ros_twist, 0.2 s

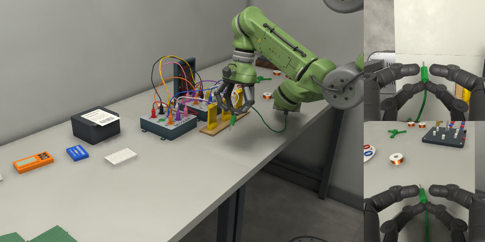R 337 -162 45, 33 -81 -49, -93 -38 0, 12, tips 18 -14 131, 18 14 130, -18 6 145, -18 -6 143. L 340 226 144, 0 21 -98, 100 0 0, 12, tips 18 14 131, 18 -14 130, -18 -5 143, -18 8 145. Base. Camera -140 1025 560, 58 -69 -43, -76 -65 0

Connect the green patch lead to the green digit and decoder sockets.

right_twist: {linear: {x: -0.001, y: -0.005, z: 0.127}, angular: {x: 0.00, y: 0.00, z: 0.00}}
right_gripper: {position: 0.012}
right_thumb: {thumb_x: 0.000, thumb_y: 0.000, thumb_z: 0.000}
right_index: {index_x: 0.000, index_y: 0.000, index_z: 0.000}
right_middle: {middle_x: 0.000, middle_y: 0.000, middle_z: 0.000}
right_ring: {ring_x: 0.000, ring_y: 0.000, ring_z: 0.000}
left_twist: {linear: {x: 0.000, y: -0.002, z: 0.127}, angular: {x: 0.00, y: 0.00, z: 0.00}}
left_gripper: {position: 0.012}
left_thumb: {thumb_x: 0.000, thumb_y: 0.000, thumb_z: 0.000}
left_index: {index_x: 0.000, index_y: 0.000, index_z: 0.000}
left_middle: {middle_x: 0.000, middle_y: 0.000, middle_z: 0.000}
left_ring: {ring_x: 0.000, ring_y: 0.000, ring_z: 0.000}
cmd_vel: {linear: {x: 0.000, y: 0.000}, angular: {z: 0.00}}
